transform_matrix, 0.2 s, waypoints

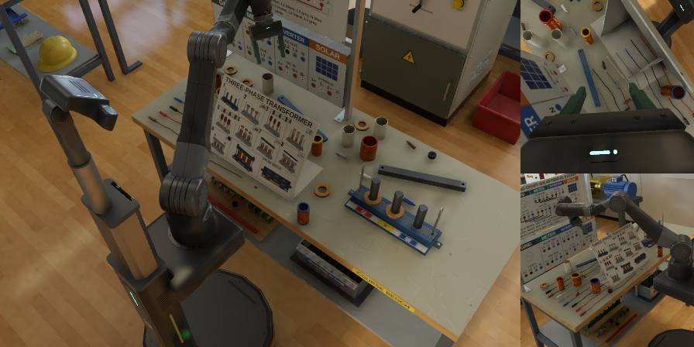R 661 193 294, -20 -38 -90, -89 46 0, 80. Base. Camera -407 -827 1437, 44 46 -77, 68 -73 -5
matrix: -0.418 -0.886 -0.202 0.661 -0.799 0.464 -0.383 0.193 0.433 0.001 -0.901 0.294; gripper: 0.080
base: 0.000 0.000 0.000

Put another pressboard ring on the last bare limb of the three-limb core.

matrix: -0.278 -0.950 -0.141 0.667 -0.847 0.311 -0.431 0.216 0.453 -0.001 -0.891 0.293
